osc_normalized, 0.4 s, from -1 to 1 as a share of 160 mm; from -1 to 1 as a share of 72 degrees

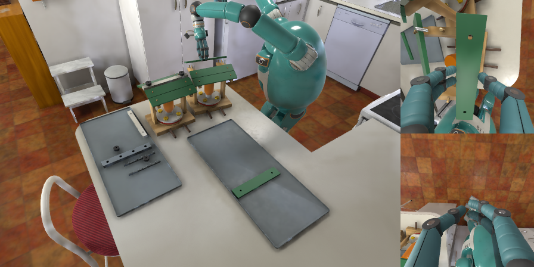R 344 -397 316, 0 0 -100, -85 -53 0, 3, tips 0 -11 145, 12 10 147, -12 10 146. L 501 70 234, -8 42 -90, 20 -88 -43, 39, tips 0 29 145, 12 -27 147, -12 -28 146. Base. Camera 630 1315 874, -7 -72 -69, -100 9 0

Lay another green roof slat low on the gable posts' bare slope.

[0.000, 0.000, 0.000, 0.000, 0.000, 0.000, 0.94, 0.000, 0.000, 0.000, 0.000, 0.000, 0.000, 0.000, 0.000, 0.000, 0.042, 0.024, 0.000, -0.007, 0.003, 0.023, 0.62, 0.000, 0.000, 0.000, 0.000, 0.000, 0.000, 0.000, 0.000, 0.000, 0.000, 0.000, 0.000]
